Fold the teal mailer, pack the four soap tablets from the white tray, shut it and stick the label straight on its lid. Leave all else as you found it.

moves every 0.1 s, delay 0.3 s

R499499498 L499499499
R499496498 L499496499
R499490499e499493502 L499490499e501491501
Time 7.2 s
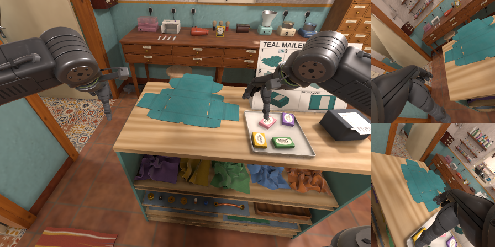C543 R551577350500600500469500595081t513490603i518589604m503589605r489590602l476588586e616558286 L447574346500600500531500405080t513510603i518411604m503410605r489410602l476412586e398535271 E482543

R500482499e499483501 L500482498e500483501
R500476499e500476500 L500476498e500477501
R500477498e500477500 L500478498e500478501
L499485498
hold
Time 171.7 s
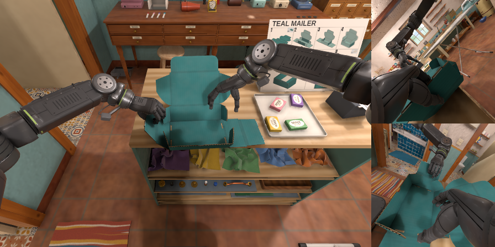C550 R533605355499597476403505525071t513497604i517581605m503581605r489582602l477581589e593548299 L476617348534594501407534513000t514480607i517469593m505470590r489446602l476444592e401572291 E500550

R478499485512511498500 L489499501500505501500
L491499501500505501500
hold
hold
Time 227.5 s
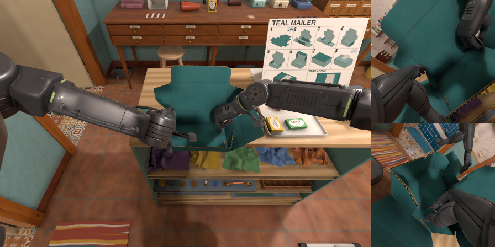C550 R534627352510598518401509504000t513534604i518544605m504542604r490538600l477542591e600556295 L489616337500599511497511401080t512531589i517390590m503390591r489389588l474395571e419543306 E500550

L499497490496499500500t500489508i500514510m500511509r500512509l502510510e502490500
L499496490t500489508i500514510m500512509r500513509l502510510e503490500
Lt500492505i500507505m500506504r500506504l500504504
Ri497472481l495497499 Li500504502m500506503r500505503l500503502
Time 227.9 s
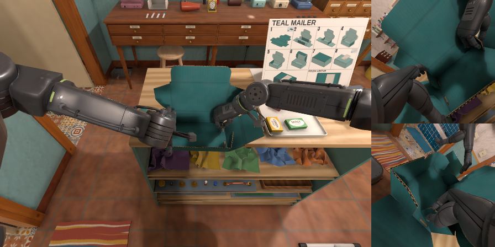C550 R534627352510598518401509504000t513534604i518544605m504542604r490538600l477542591e600556295 L489616337500599511497511401080t512531590i517390590m503390591r489389588l474396571e419542305 E500550

Lt500496502
Lt500495502i500507502m500504501
Lt500505497i501500500m500501501
Lt500504498m500495501r499493498
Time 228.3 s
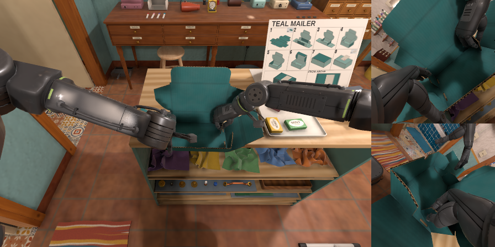C550 R534628352510598518401509504000t513534604i518544605m504542604r490538600l477542591e600556295 L489615334500600507498507400080t512520599i517404601m503401600r489402597l476405581e419540305 E500550

Lm501487497r497485492
Lm501482492r497482489
Lm500483492r497484488
Lm500488494r498489491
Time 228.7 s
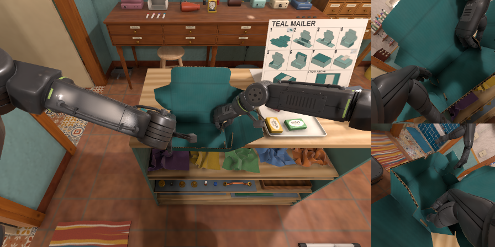C550 R534628352510598518401509504000t513534604i518544605m504542604r490538600l478541590e600556295 L489615334500600507498507400080t512520598i518406602m503404602r489402599l476407582e419540305 E500550

Lm500492495r499494494
Lm500493495r500497497
Lm500494496
Lm500495496
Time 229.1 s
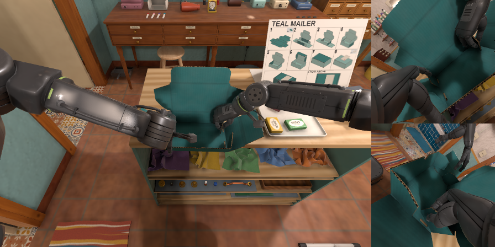C550 R534628352510598518401509504000t513534604i518544605m504542604r490538600l478541590e600556295 L489615334500600507498507400080t512520598i518406601m504383594r485381585l476407582e419540305 E500550

Lm500495496
hold
hold
hold
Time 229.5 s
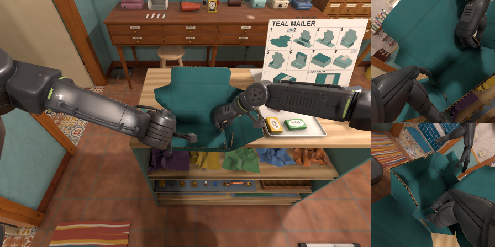C550 R534628352510598518401509504000t513534604i518544605m504542604r490538600l478541590e600556295 L489615334500600507498507400080t512520598i518406601m504374588r485378582l476407582e419540305 E500550

L498503504504501500500t500505496i500490493m500522511r504515511l499493494
L497507507507502500500t500510491i500485489m500519506r504509506l499491492
L497512507507502500500t500510492i500487490m500512500r503504501l498490490
L498516505m500501496r501500497l498493493
L498518502r500501499
L499519501l500499498
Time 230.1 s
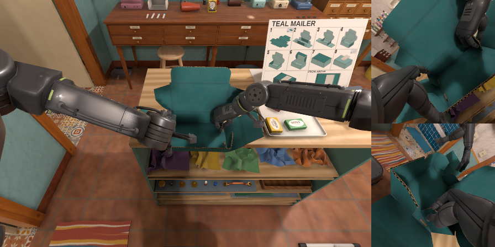C550 R534628352510598518401509504000t513534604i518544605m504542604r490538600l478541590e600556295 L489616334500600509497509400080t512523596i518400598m504384594r488386589l476403579e419541306 E500550

L499515504t500500499
L500509507
L500504510e502502501
L500501510e503498501
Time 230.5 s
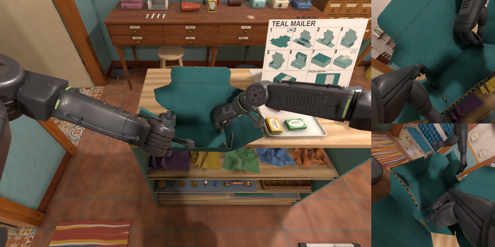C550 R534628352510598518401509504000t513534604i518544605m504542604r490538600l478541590e600556295 L488621336500599514496514401080t512531590i518390590m504389591r489389587l474396571e419545306 E500550

L499500508
hold
hold
hold
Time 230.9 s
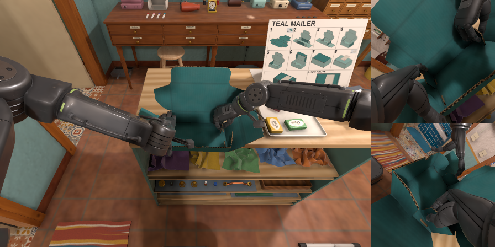C550 R534628352510598518401509504000t513534604i518544605m504542604r490538600l478541590e600556295 L488623339500599514496514401080t512531589i518390590m504389591r489389587l475396572e420547307 E500550

hold
L499501500
L498502500t500500501
L498504500
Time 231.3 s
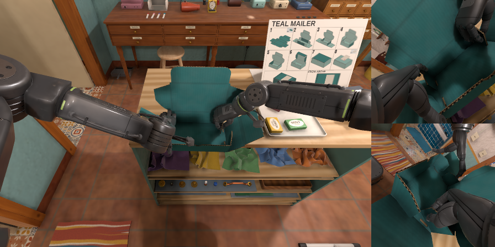C550 R534628352510598518401509504000t513534604i518544605m504542604r490538600l477541590e600556295 L488623340500599513496513401080t513531589i518390590m504389591r489389587l475396572e420546307 E500550

L498505500
L499507500
L499506500
L499506500
Rt501537475m500497499r501495497 L499505501500499500500
Lt500500499m500502502
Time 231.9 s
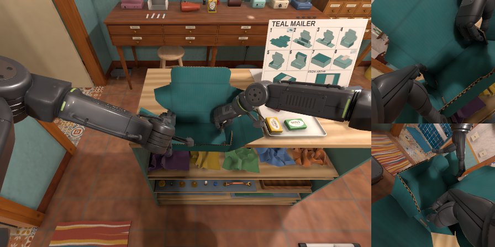C550 R534628353510598518401509504000t513534604i518544605m504542604r490538600l477541590e600557295 L488624340500599514496514401080t513531589i518390590m504389590r489389587l475396572e420547307 E500550

hold
Lm499503503
hold
L499504500m499504503
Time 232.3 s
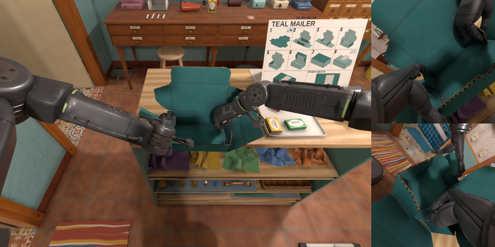C550 R534628353510598518401509504000t513534604i518544605m504542604r489537600l477541590e600557295 L488624340500599515496515401080t513531589i518390590m504388589r489389587l475396572e420548307 E500550

L499505500m499504503
L499507500m499504504
hold
Lm500505504
Lm500507505
Lm500508505
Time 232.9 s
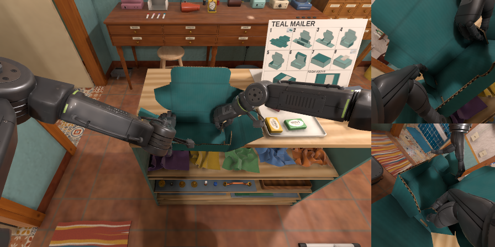C550 R534628353510598519401509504000t513534604i518544605m504542604r489537600l477541590e600557295 L488625340500599516497516401080t512531588i518390590m503387589r489389587l475396571e421548307 E500550

Lm500509506
Lt500500501m500510506
Lt495497505
Lt491487510
Lt492477513
Lt494463511
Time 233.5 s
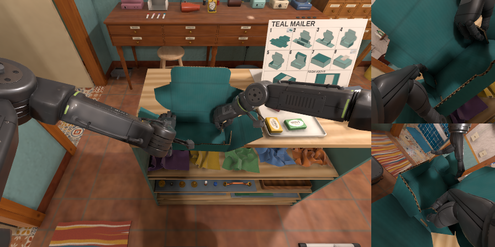C550 R534628353510598518401509504000t513534604i518544605m504542604r489537600l477541590e600557295 L488625341500599517497517401080t512531589i518390590m503386589r489389587l474396571e421548307 E500550

Lt497456506
Rr502494497l496497499 Lt498461500
Lt497480499
Rr502496498 Lt498503500
